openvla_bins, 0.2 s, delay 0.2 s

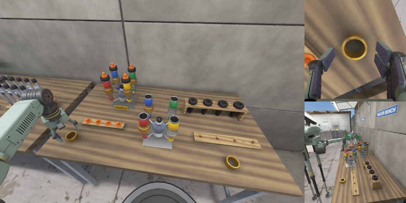R -448 167 623, 0 74 67, -68 49 -55, 78. Base. Head 8 42. Camera 594, 0 -74 -67

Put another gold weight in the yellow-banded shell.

128 135 135 128 128 128 167 128 128 128 128 128
